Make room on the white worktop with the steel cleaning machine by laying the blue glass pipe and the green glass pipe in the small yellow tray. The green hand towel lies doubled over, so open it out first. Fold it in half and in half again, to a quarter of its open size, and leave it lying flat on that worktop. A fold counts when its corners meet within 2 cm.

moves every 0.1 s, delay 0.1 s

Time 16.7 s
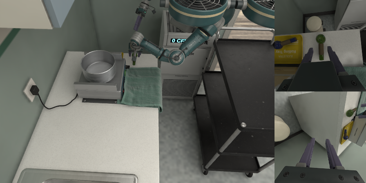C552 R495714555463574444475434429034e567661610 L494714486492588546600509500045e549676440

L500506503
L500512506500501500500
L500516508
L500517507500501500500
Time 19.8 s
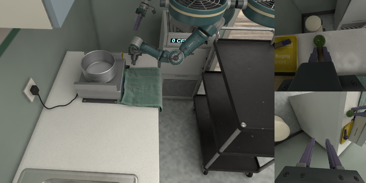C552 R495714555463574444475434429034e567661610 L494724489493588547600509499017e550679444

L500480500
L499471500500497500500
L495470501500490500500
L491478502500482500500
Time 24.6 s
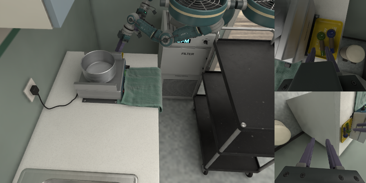C552 R495713550462575445463434435034e567660610 L468709487456588483475506597029e540670472

R503485464491528484500 L549491495503503500500
R504484461490531483500 L551491491504503500500
R504485464491528485500 L544492486503503500500e522521477
R503489473493521488500 L529493483503503501500e508505460
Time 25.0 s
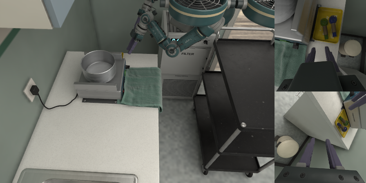C552 R497707536458577452430439463034e562661606 L487704485454588490479501598029e550683465

R501492481494516491500 L518496480502503500500e498491447
R501493484495514492500 L515496477501502499500e500489453
R502494483495513493500 L515497478501502499500e507495468
R502494477494516491500 L516497470502504500500e516496463
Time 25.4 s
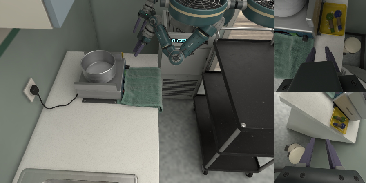C552 R497703528458579455417447485034e556663600 L495702476453588493483499599029e552683447

R500496465490522488500 L517496453502506500500e526486440
R498500453486526486500 L515496437501508501500e539477430
R495507446483526487500 L507500431500509502500
R493513444482525489500 L499504430499510504500
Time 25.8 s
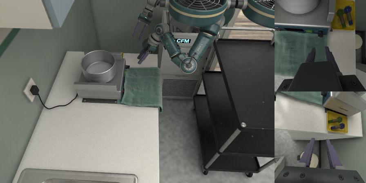C552 R497703513458579456410461518034e550667589 L501701457451587499492496600029e562678427

R491516442481525490500 L495505429498510505500
R490517442480526490500 L493503428498510506500e540478476
R490516443480525490500 L491504430498509505500e528487487
R490516445481524490500 L487508434498508505503
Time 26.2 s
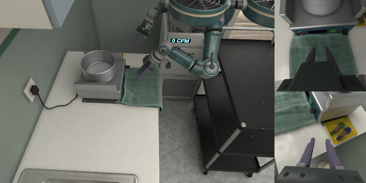C552 R493709490453574452419484556034e548675569 L499703429446584505507498600029e581668410

R491515448482523491500e508504449 L481513440498506504500
R492512460486518493500e505497462 L476517450
R495508476491511496500e501495478 L472520460
R497504489495505498500e499496490 L475518472499500500500
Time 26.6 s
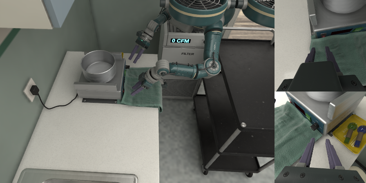C552 R490714472447569450437508577034e551677549 L491708406443582508514500599032e582665409

R499501497498502500500 L483512485
L492507494
R500501500
hold
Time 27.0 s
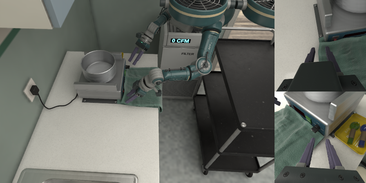C552 R489715470446568450439510579034e551676547 L485712399443582508514500599032e573666412

hold
hold
R500501499 L499502500
R498503498e497496499 L497504499502501500500
R496507496e495493497 L494508498504501499500
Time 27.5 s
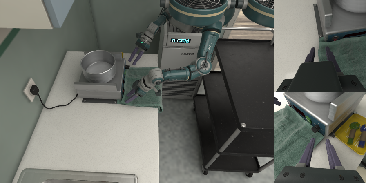C552 R489715470446568450439510579034e551676547 L485712400443582508514500599032e572666412

R494510495e494491493 L491512498505501499500
R494512494e497492490 L491516498505501499500
R495512495e498493490 L492516499504501499500
R496510496e499494491 L494514500
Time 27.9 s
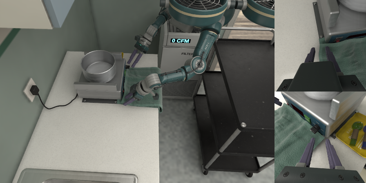C552 R487719468446568450439510579034e549673544 L482717399444582514516494599032e566667415

R497508497e499495493 L496512501
R498505498e499496495 L498508500
R499503499e498497497 L499505500
hold
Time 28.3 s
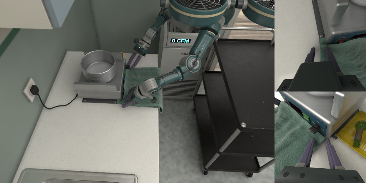C552 R486722466446568450439510579034e549671541 L480722399445582516516492598032e561667418

hold
hold
R499500500500500500472 L500500499500500500474
hold
R500500500 L500500500
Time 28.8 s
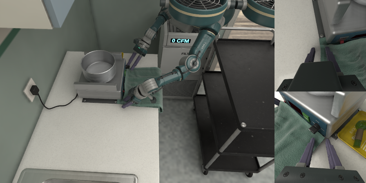C552 R486722466446568450439510579034e549670541 L480722399445582515516492598032e561667418

hold
hold
hold
hold
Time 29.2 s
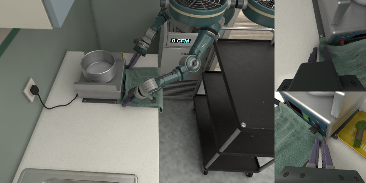C552 R486722466446568450439510579003e549671541 L480722399445582516516492598014e561667418

hold
L500500500500500500497
hold
hold
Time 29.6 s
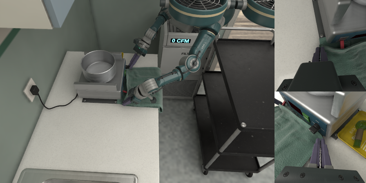C552 R486722466446568450439510579003e549671541 L480722399445582516516492598002e561667418

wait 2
L500501500500500500509
L501500500
R501499500 L501499500
R504497500e497499505 L504497500
R508495500e495499508 L507494500
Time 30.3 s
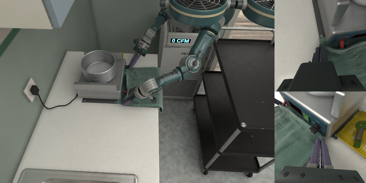C552 R486722466446568450439510579003e549671541 L481722399445582516516492598003e561667418

R513491499 L512489500
R516487498 L515486500
R516484498 L517484500
R515482498 L517484500
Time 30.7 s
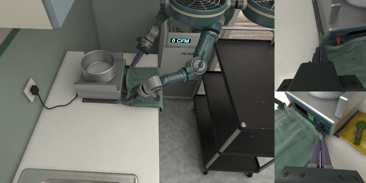C552 R490719466446568450439510579003e547671545 L485718399445582515516493598003e568667414

R513484499 L514486500
R508490499 L509491501
R504495500 L504495501
hold
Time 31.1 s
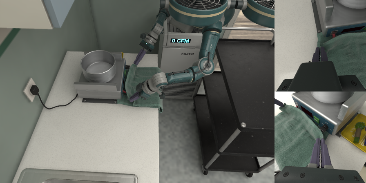C552 R496713465446568450439510579003e547671548 L490713399445582515516492598003e575665411

hold
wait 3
L500500500
R502498499500499500500 L502498500500501501500
R505494499499496500500 L506494500
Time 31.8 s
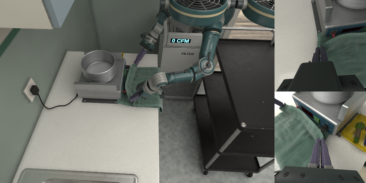C552 R496712465446568450439510579003e547671548 L490712399445582516516492598003e575665410

R512484499498490501500 L514485499500501503500
R519475500497485503500 L522476500501502506500
R526468499496480503500 L528468500501503508500
R529465499496478503500 L531465501501503508500
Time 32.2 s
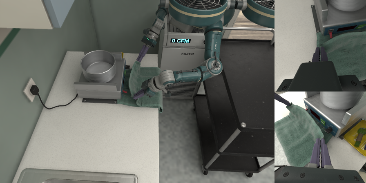C552 R502705465453565440428511568003e545670553 L497705399440578517519493598003e583664408

R529463499496477503500 L532463500501503508500
R530463499495477504500 L533463499501503508500
R530463499495476503500e491479520 L533463499501503509500
R524471499496481502500e493481514 L526471499501503507500
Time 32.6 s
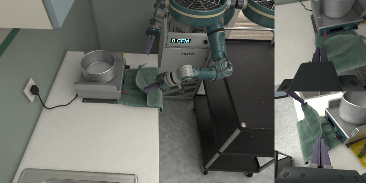C552 R513690465471559424410510542001e541665563 L510690398432571520523495597003e596667409

R512485500 L514486500
hold
hold
R500500500 L500500500
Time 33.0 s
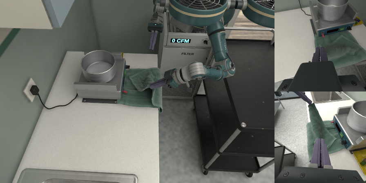C552 R518685465481557420405510530001e540660567 L515685398429567522525495597003e600668411

hold
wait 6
R497503500
R493508500501502501500
R484521499502506502500
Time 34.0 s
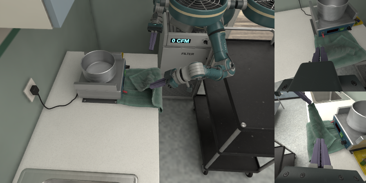C552 R517685465480557420405510530001e540660567 L515685398429567522525495597003e600668411

R476533498502510502500
R469543498503512502500
R465547499503513503500
R463548499503513504500
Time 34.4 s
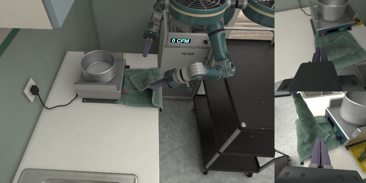C552 R509697464470559425409507541001e542665563 L515685398429567522525495597003e600668411

R464548498503513503500
R469541495503510502500
R475533493502506502500
R483524494
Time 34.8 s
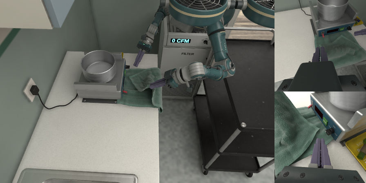C552 R495715463457560433417502555001e546671553 L515685398429567522525495597003e600668411

R490517496500502501500
R496510498500501500500
R499506499
R500502500
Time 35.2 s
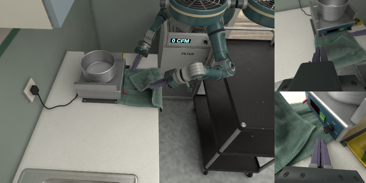C552 R491723461454560434418500557001e548671545 L515685398429567522525495597003e600668411

R502502501
R506501504
R510501507
R512501510
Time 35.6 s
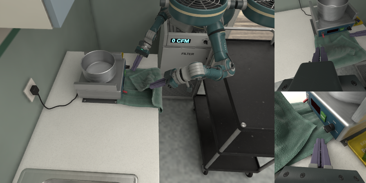C552 R491723461454560434418500557001e548672546 L515685398429567522525495597003e600668411

R513501510
R513501510
R512501509
R509501507
